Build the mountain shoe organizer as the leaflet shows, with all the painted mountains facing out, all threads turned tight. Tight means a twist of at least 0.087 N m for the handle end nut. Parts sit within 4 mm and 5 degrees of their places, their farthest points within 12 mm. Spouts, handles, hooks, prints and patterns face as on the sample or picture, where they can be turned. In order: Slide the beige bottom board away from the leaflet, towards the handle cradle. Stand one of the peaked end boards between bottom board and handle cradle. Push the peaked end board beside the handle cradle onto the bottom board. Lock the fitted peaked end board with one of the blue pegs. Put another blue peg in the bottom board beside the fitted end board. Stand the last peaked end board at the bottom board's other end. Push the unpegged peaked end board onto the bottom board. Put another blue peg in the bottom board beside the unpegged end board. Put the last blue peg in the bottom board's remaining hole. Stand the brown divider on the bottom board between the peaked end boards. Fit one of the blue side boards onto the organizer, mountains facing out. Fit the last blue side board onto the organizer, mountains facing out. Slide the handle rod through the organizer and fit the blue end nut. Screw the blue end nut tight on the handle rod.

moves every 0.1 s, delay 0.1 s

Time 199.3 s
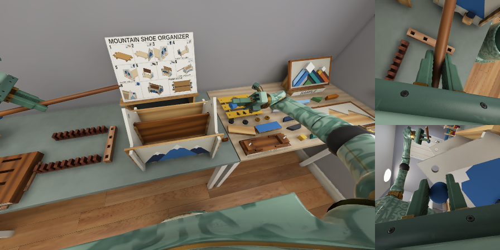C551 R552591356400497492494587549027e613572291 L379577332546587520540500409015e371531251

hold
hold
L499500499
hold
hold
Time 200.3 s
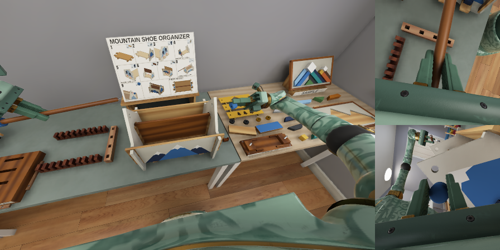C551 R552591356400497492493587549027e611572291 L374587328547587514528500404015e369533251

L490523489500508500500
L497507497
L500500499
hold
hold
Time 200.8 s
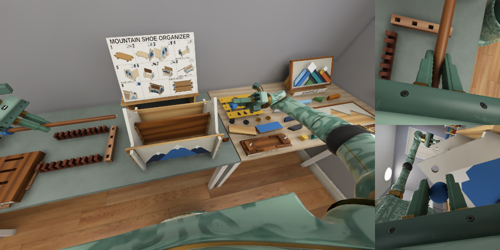C551 R552591356400497491493587549027e611572292 L371596324549587508518500402015e370537253

L502499500
L505499500500501500500
L508499500
L510499499
L511499499
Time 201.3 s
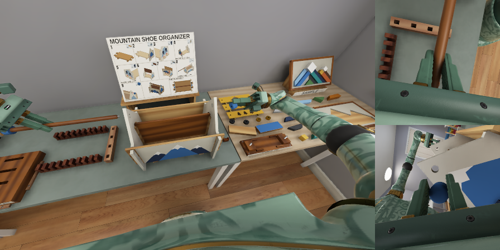C551 R552591356400497491493587549027e611572292 L373596324548587508517499401015e369537252

L511499499500500500500
L508500499
L505500499
L503499500
L501499500
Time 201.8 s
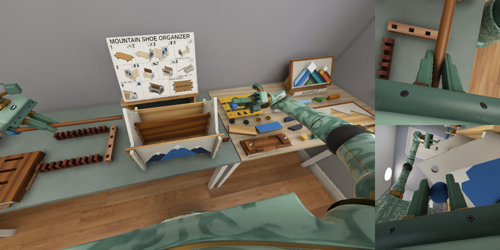C551 R552591356400497491493587549027e611572292 L377596324548587508517499401015e369537250

hold
hold
L501501500
L503501501
L506501502500501500500
L508501503
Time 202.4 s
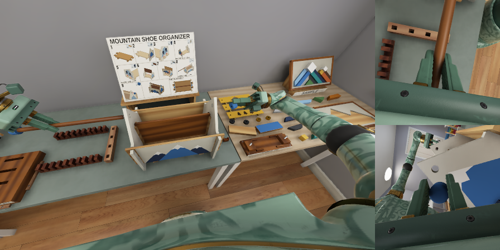C551 R552591356400497491493587549027e611572292 L378597324548587508517499401015e369537251

L510501502
L511500501
L509499501
L507500501
L504499500
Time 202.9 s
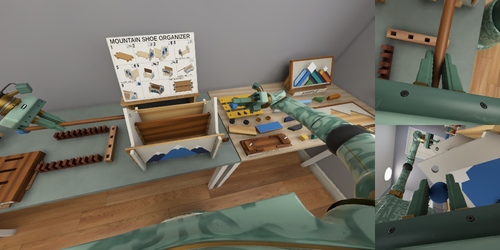C551 R552591356400497491493587549027e611572292 L383597326549587508517499401015e369538251

hold
L500500499
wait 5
L500500499
hold
hold
L506499500
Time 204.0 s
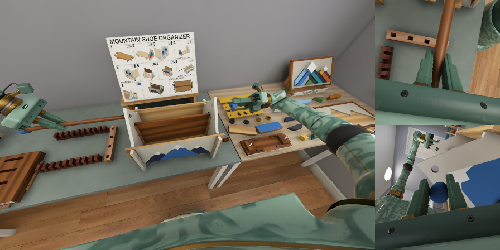C551 R552591356400497491493587549027e611572292 L384597326549587508517499401015e369538251

L514499501
L526500504
L536500505
L541499506
L543499506e504497510
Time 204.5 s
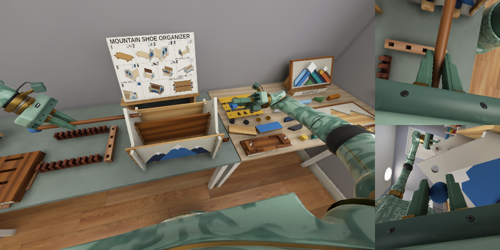C551 R552591356400497491493587549027e611572292 L395597327549587508517500401015e369538252

L544499507
L544499507
L543500506
L543500506
L543500506
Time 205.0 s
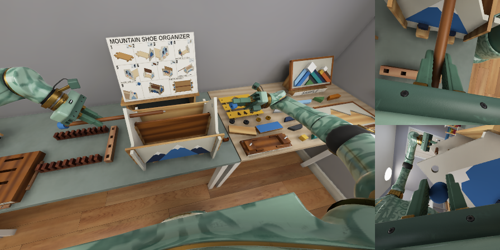C551 R552591356400497491493587549027e611572292 L419597331549587508517500401015e372538258

L541499506499501501500
L527499503499501503500
L511499500499501505500
L502499498499501505500
L500500498499501505500
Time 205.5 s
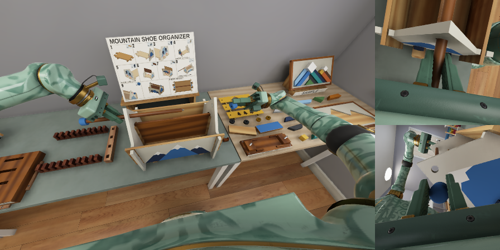C551 R552591356400497491493587549027e611572291 L436596334545589508517500401015e377537266

hold
hold
hold
L499501498499500500536
hold
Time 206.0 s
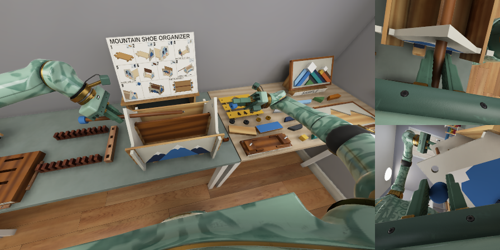C551 R552591356400497491493587549027e611572292 L436596334542591507517500401015e378536267

hold
hold
hold
hold
L494487498502500494500
L488476497503500488500
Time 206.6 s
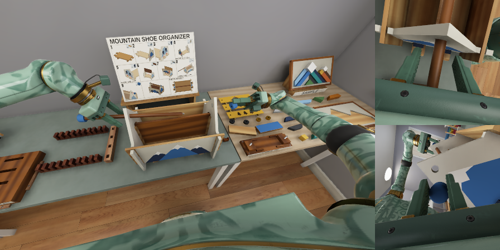C551 R552591356400497491493587549027e611572292 L435596334542591506517499401051e378536268

L482479496503500485500
L479486497503501483500
L478491497503500482500
L477494497503500482500
L477495496503500483500
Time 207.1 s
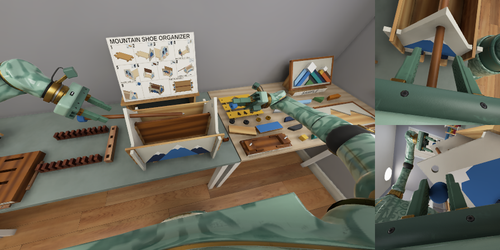C551 R552591356400497491493587549027e611572292 L426587332566575511517500401051e372540257

L477495496503500483500
L476494496503500482500
L476494496503500482500
L476494496503500483500
L476495496503500483500
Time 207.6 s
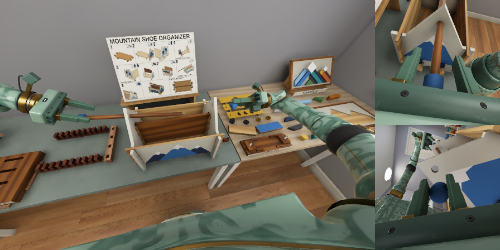C551 R552591356400497491493587549027e611572292 L413584331587548514517499401051e370546252

L477500497503500483500
L479505497503500484500
L482509497503500486500
L487511497502500489500
L494507498501500494500
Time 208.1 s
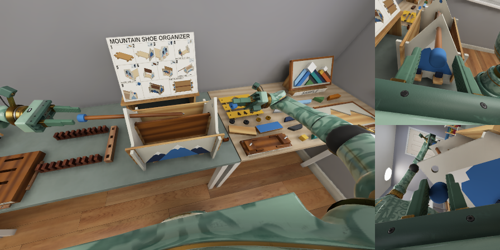C551 R552591356400497491493587549027e611572292 L400585329597519516517499401051e373554256

hold
L500500500
hold
hold
L504500500
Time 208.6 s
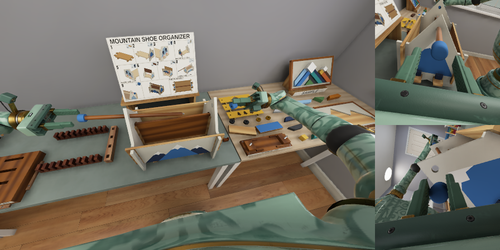C551 R552591356400497491493587549027e611572292 L399587329598513517517499401051e375557258

L508500499
L512501500e497497497
L514501500500501500500
L512501500
L509501500
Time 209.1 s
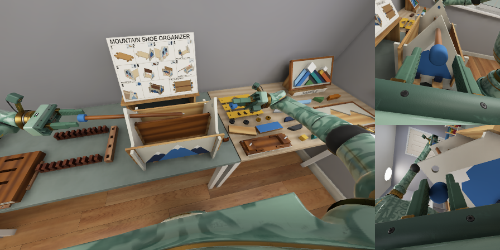C551 R552591356400497491493587549027e611572292 L404588329598513516516499401051e374556257

L505500500
L501500499500500501500
hold
hold
L501499500500500500460
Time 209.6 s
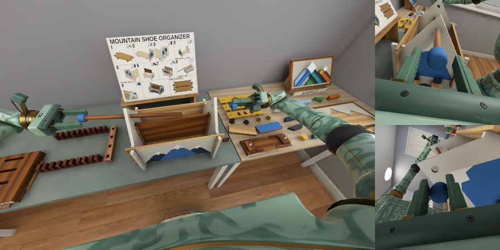C551 R552591356400497491493587549027e611572292 L406588329598514516516499401051e374556256

L501499500500500500460
L500499500500500500465
hold
hold
hold
L501502499500500498500
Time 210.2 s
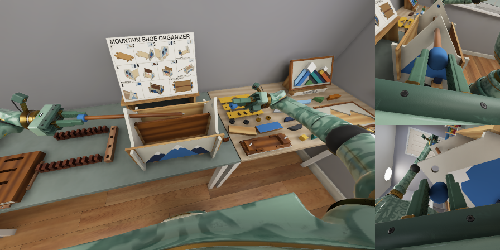C551 R552591356400497491493587549027e611572292 L406588329598514516516499401028e374556256

L502506500501500496500
L503509500501500493500
L504509500501500492500
L512507502501499494500
L520504503501500497500
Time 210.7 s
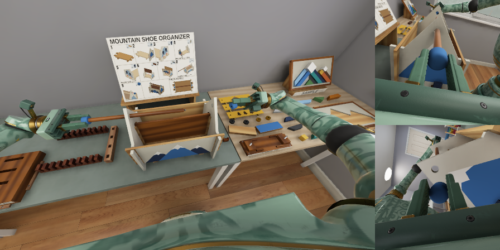C551 R552591356400497491493587549027e611572292 L408592329599504516516499401028e377561258

L526501504
L530500505500500499500
L531499505
L531499504
L528499504
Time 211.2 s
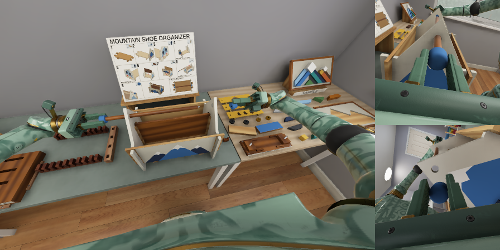C551 R552591356400497491493587549027e611572292 L423593332599502516516499401028e377563257

L524499504
L517499502e500499502
L510499501e500498502
L504499500
hold
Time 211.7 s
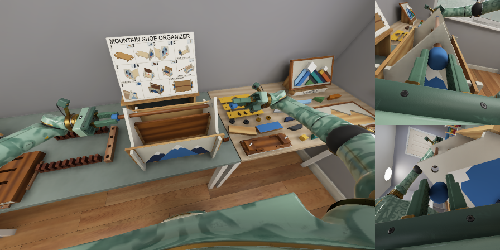C551 R552591356400497491493587549027e611572291 L433593334599502516516499401028e378564258

hold
hold
R496499498500503502500 L501499500
R491498497499507505500 L502499500
R487497496498511507500 L504499500
R485496495498514509500 L505500500
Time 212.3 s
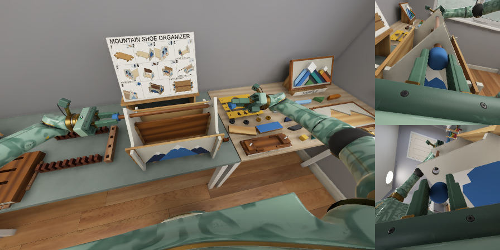C551 R550591355400494496493587549027e612573289 L434593334599502516516499401028e378564258

R487497495499513508500 L505500500
R492498496499509506500 L506499500
R496498498499504503500 L506499500
L506499501
L508499501
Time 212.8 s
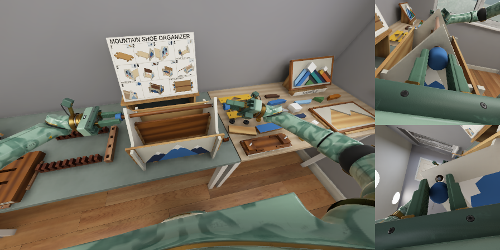C551 R544590354403482515491587548027e617577279 L437593334599502516516499401028e378564258

L509499501
L507500500
L505499500
L502499500
L500499500500500500500
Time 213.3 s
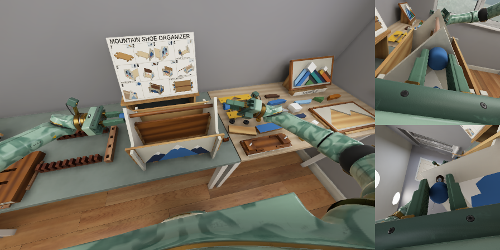C551 R544590354403482515491587548027e617577279 L441593335599502516516499401028e379565259

hold
hold
R499500500500501500500 L500500499478500496500
R497499500 L500500499456500492500
R495498500500500501500 L501499499449500491500e499490505
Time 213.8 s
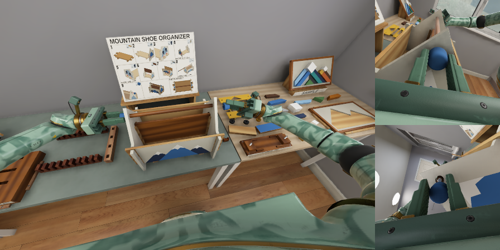C551 R544590354403482516492587548027e617577279 L441593335599502516516475404028e379564259

R494497501 L501499500449500491500
R492497502500501501500 L500500500449500491500
R492498502500501502500 L500500499449500491500
R492498501500501502500 L500500499448500491500e499488505
R493497501 L500500499448500491500
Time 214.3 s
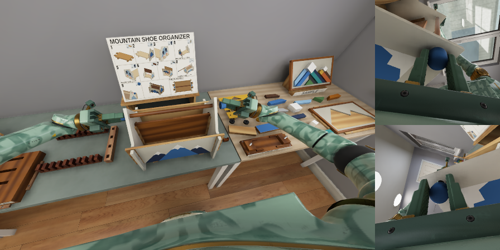C551 R540589355403480516490587548027e615579280 L441593335599501516506405469028e378560262

R495498501 L500500500448500492500
R497498500499501501500 L500500500449500492500
R498499500 L500500499449500492500e501488507
R500500500500500500500 L500500499448500492500
L501500500448501492500
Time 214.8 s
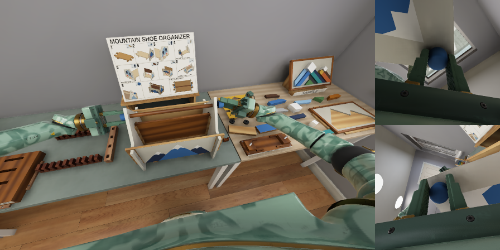C551 R538588356404479518489587548027e614580280 L441593335599501517490423563028e379554265

L501500500449501492500
L500501499449501492500
L500501499448501492500e504487509
L500501499448501492500e503489506
L501501499448501492500e501497502
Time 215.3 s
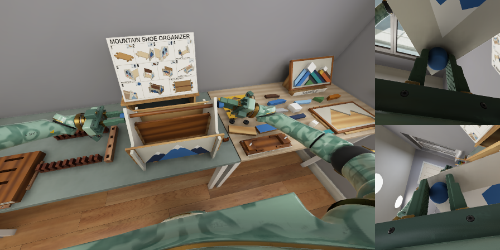C551 R538588356404479517489587548027e614580281 L441593335599501517483513598028e380549268

L501501498448501491500
L500500498448501491500e500500500
L500500499449501491500e500502500
L500500499449500491500e499502498
L501500499448500491500
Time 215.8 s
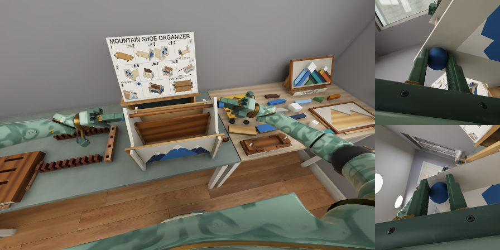C551 R538588356404479517489587548027e614580280 L441593335599501517492591542028e380548269

L500500499448501491500e501500501
L501500499449501491500e500502499
L500500499452500492500
L500500499470500495500
hold
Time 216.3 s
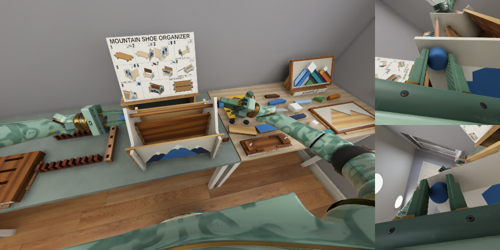C551 R538588356404479517489587548027e614580280 L441593335599501517507588452028e380547269

hold
hold
R499499499
R497499499
R496500499
R496500498
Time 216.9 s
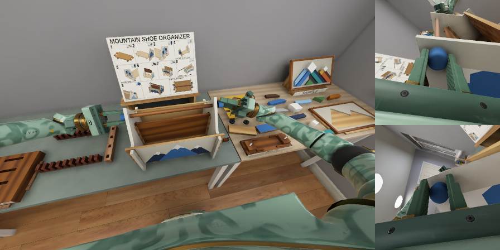C551 R537588355404479517490587548027e614580280 L441593335599501516507586450028e380547269

R496499498
R496499498
R496499498
R496499498 L501500499503500501500
L502500499520500504500
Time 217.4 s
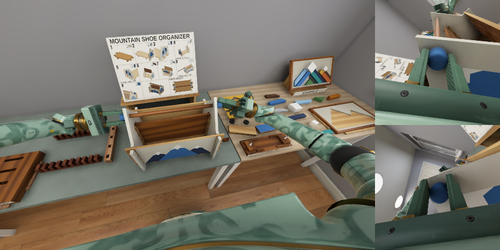C551 R536588355404479517489587548027e613580280 L440593335599501516507586450028e380547269

L502500499540500508500
L502500499549500509500
L503500499550501509500
L503500499550500509500
R497499499 L503500499550500509500
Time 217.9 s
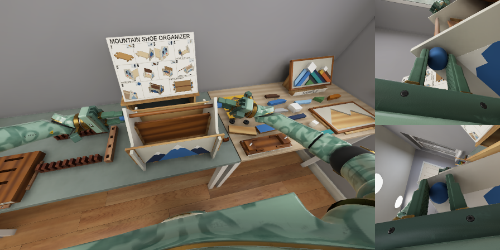C551 R536588355404479517489587548027e613581280 L440593335599501516496599516028e379551266

L502500499551500509500
L502500499551501509500
L503500499550501509500e500507496
L503500499550501509500
L503500499550501509500
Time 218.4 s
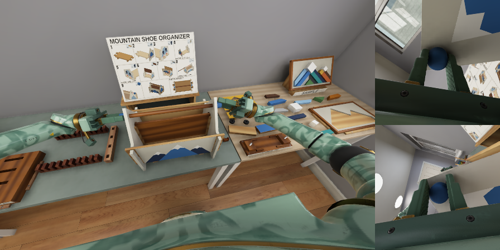C551 R536588355404479517489587548027e613581281 L440593335599502516484543589028e378556263

L502500499550501509500
L502500499551501509500
L502500499551501509500
L503500499550501509500e502507499
L503500500550501509500
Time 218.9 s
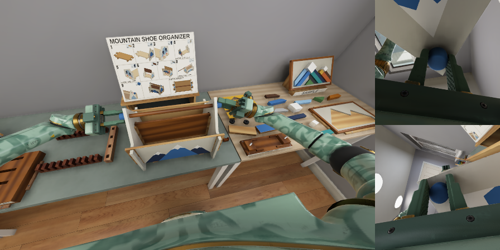C551 R535588355404479517489587548027e613581280 L440593335599502517486450585028e378562260

L502500500550501509500
L502500499551501509500
L502499499551501510500
L502499499550501510500
L502500499550501509500e502505499
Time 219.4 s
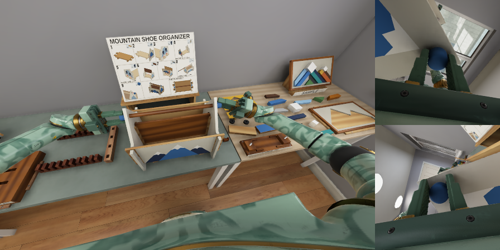C551 R535588355404479517489587548027e613581280 L440593335599501517500400507028e379567258

L502500500550501509500
L502499500550501510500
L502499499550500510500
L502500499551500509500
L502500500550501509500
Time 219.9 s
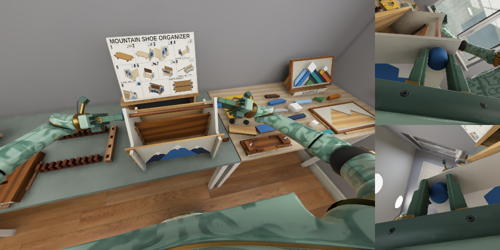C551 R535588355404479517489587548027e613581280 L440593335599501517514437423028e380570257

L502499500550501510500
L502499499547500509500
L502499499529500505500
L501499500510501502500
hold
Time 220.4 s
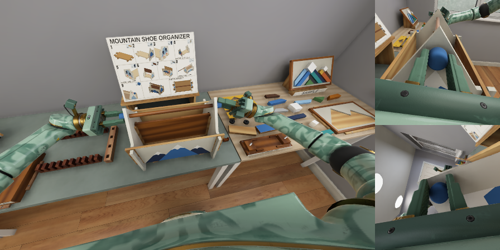C551 R535588355404479517489587548027e613581281 L440593335599502517516514402028e382575255

L502499499
hold
R501499500 L500499499
R503499500 L498499499
hold
R503499500
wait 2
R503499500500500500513 L498499498501500500512
Le498496500
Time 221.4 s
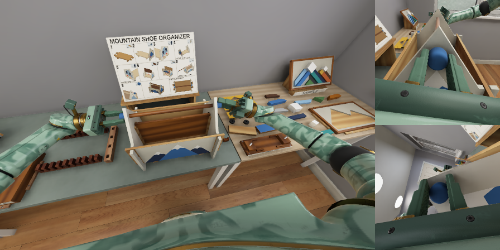C551 R536588355404479517489587548027e613581280 L440593335599502517516516403028e382575256

L498499499500501500500
hold
hold
hold
hold
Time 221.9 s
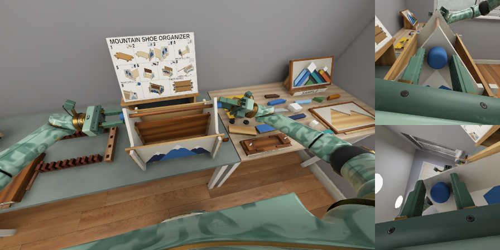C551 R536588355404479517489587548040e613580280 L440593335599502516516517403040e382574256

R500500499501498499500 L500499499478500496500
R500501498501496497500 L501499499456500492500
R500502497500493495500 L500500500448500491500
R500502496501490494500 L500500500448500491500
R500502496501488493500 L500500500448499491500
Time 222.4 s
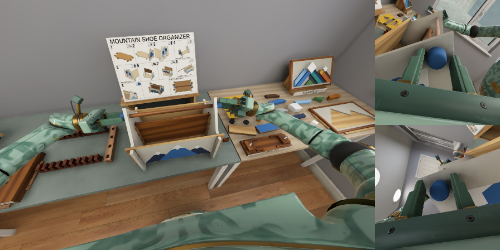C551 R536589354402484509490587548040e613579283 L440593335599502516515454413040e381572257

R500502495501488492500 L500499500448499491500
R501502495502488492500 L500499499448500491500e496489504
R501502495502489493500 L500499499448500491500
R500501497501492494500 L500500500448500491500
R500500498503495497500 L500500499448500491500
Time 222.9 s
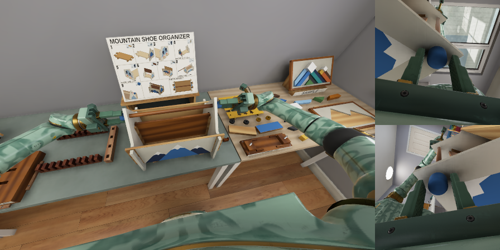C551 R536590352401497488492587548040e610574291 L440593335599502516503400493040e379567258

R500500499518497502500 L500499499448500491500
R500500499535499506500 L500499500448500491500
R500499499542500508500 L500500500448500491500e499489505
R500499499543500508500 L501500499448500491500
R500499500543500508500 L500499499448499491500
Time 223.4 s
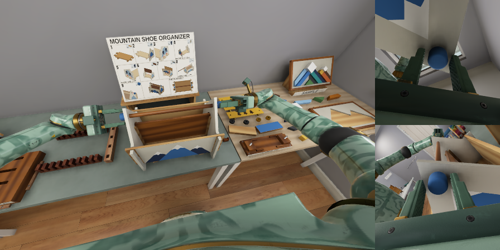C551 R536590352401500484486551585040e608575292 L440593335599502516488441580040e378562260

R500500500543500508500 L500500499448499491500
R500500500543500509500 L500500500448500491500
R500500499543500509500 L501499500449500491500
R500500499543500508500 L501499500449500491500e500489506
R500499499540500507500 L500500499448500490500
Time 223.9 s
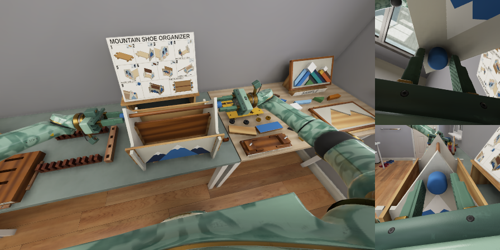C551 R536590352401499484485470594040e607578291 L440593335599502516484537591040e378558262

R500499500525500505500 L500500499448500490500
L500499500448500491500
L500499500448500491500
L501500499448500491500e503488508
L501500499448500491500
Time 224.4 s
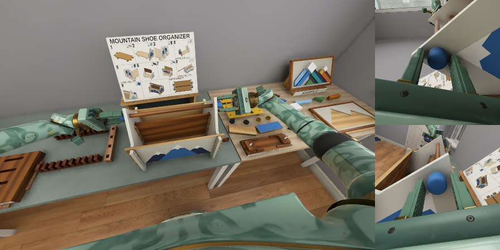C551 R536590352401499484488442581040e606579291 L440593334599502516496599516040e378552265

L500500500452500492500
L500500500470500495500
L500499499490500498500
L500499499
hold
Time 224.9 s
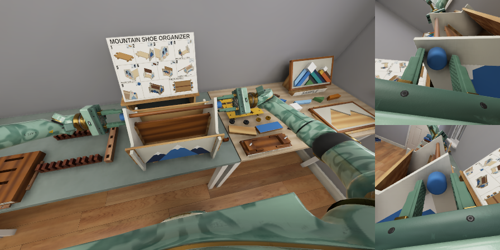C551 R536590352401499484488442581040e606579291 L440593335599502516505592460040e380548268

R500499499500500500460 L500500500501500500460
R500500499
R500500499500501499500 L500500499500499500500
L500500500
hold
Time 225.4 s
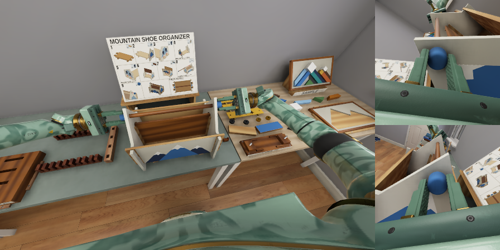C551 R536590352401500485488442581029e606579290 L440593335599501516505592461028e380549268

hold
R500500500
hold
R500500500489500498500 L500500500511500502500
R500500500467500494500 L500500500531500505500
R500500499452500491500 L500500500545500508500
R500500499449500490500e505491503 L500500500549500508500
